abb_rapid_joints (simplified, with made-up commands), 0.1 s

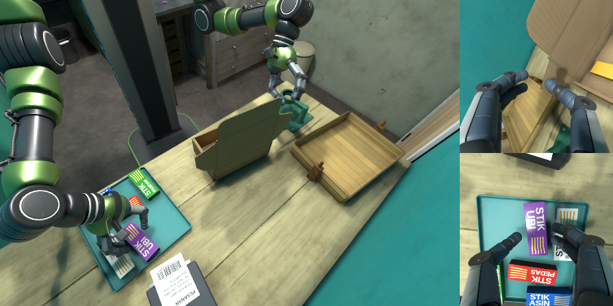R joints 16 39 43 40 -94 50, 696 -300 846, 25 6 -97, 31 -95 2, 47, tips 0 -32 145, 12 31 147, -12 31 147. L joints 15 11 106 34 -105 -1, 638 231 1008, 81 -32 -49, -59 -38 -71, 26, tips 0 22 146, 12 -21 146, -12 -21 146. Torso joints 673. Base. Camera 926 -194 1413, -45 35 -82, 56 82 5
T_ROB_R: MoveAbsJ [15.5,39.1,43.3,39.6,-94.4,49.9], v10, fine, tool0;
T_ROB_R: g_MoveTo 46.8;
T_ROB_R: Set_thumb [0.0,-32.5,145.4];
T_ROB_R: Set_index [11.5,31.5,147.0];
T_ROB_R: Set_middle [-11.5,31.4,146.6];
T_ROB_L: MoveAbsJ [14.8,10.5,105.6,34.2,-105.4,-1.0], v10, fine, tool0;
T_ROB_L: g_MoveTo 25.8;
T_ROB_L: Set_thumb [0.0,21.9,145.5];
T_ROB_L: Set_index [11.5,-20.9,146.2];
T_ROB_L: Set_middle [-11.5,-20.9,146.2];
Set_torso [672.5];
Set_base [0.0,0.0,0.0];

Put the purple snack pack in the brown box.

T_ROB_R: MoveAbsJ [15.5,41.4,34.9,39.4,-89.5,45.9], v400, fine, tool0;
T_ROB_R: g_MoveTo 47.1;
T_ROB_R: Set_thumb [0.0,-32.6,145.4];
T_ROB_R: Set_index [11.5,31.1,147.0];
T_ROB_R: Set_middle [-11.5,31.0,146.6];
T_ROB_L: g_MoveTo 26.1;
T_ROB_L: Set_thumb [0.0,22.2,145.6];
T_ROB_L: Set_index [11.5,-21.3,146.3];
T_ROB_L: Set_middle [-11.5,-21.3,146.3];
